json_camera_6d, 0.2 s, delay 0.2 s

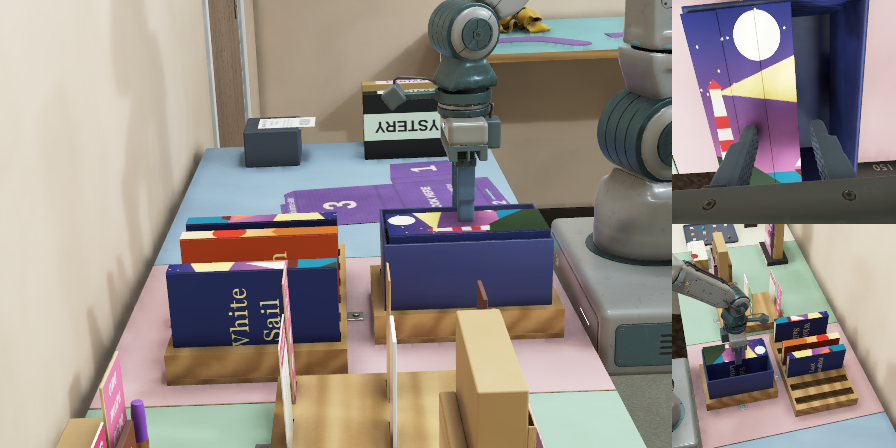R 163 -24 1322, 4 95 32, 0 -32 95, 46. Camera 1379, -4 -94 -33
{"arm": {"position": [0.163, -0.024, 1.322], "rotation": [-0.999, 0.036, 0.011, -0.001, -0.324, 0.946], "gripper": 0.046}}

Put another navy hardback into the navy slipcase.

{"arm": {"position": [0.126, -0.045, 1.290], "rotation": [-0.999, 0.036, 0.011, -0.001, -0.324, 0.946], "gripper": 0.046}}
